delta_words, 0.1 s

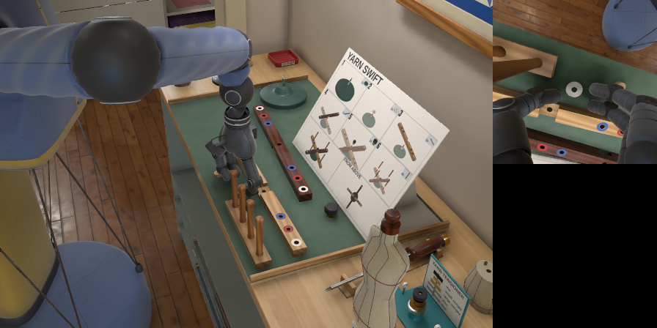R -35 832 1037, -1 100 0, -54 0 84, 44, tips 0 -34 158, 15 32 160, -15 32 160. Camera 862, -1 60 80, 100 2 0

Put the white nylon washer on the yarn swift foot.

R down 5 near 1 close 1t500500500i500500500m500500500
